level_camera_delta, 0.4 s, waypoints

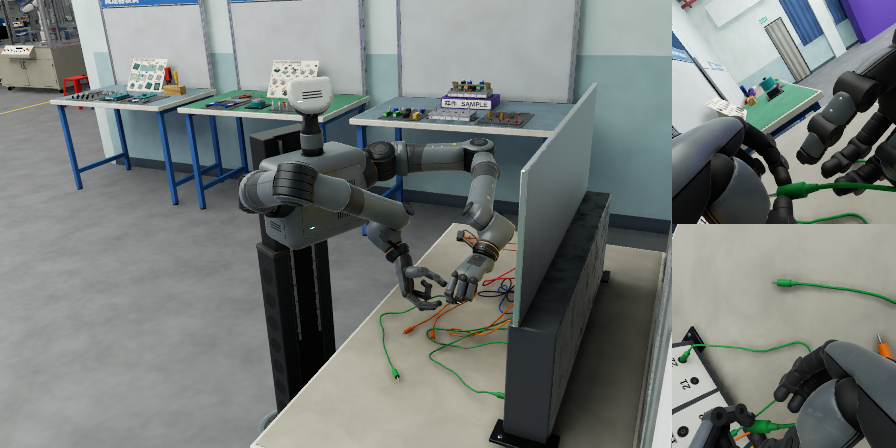R 206 768 1351, 86 17 -48, -33 91 -27, 36, tips 17 20 124, 26 73 124, 6 73 125, -13 40 67. L 244 781 1313, -29 93 -23, 51 35 79, 1, tips 17 -33 107, 25 -55 109, 6 -45 63, -14 -43 56. Base. Camera 921, -2 39 92, 100 6 0

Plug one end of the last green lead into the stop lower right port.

R506502497499502499494t500505500i500496500m500495500r500500500 L499500501500499500499t503491496i499509495m500501501r500500500 B500500500
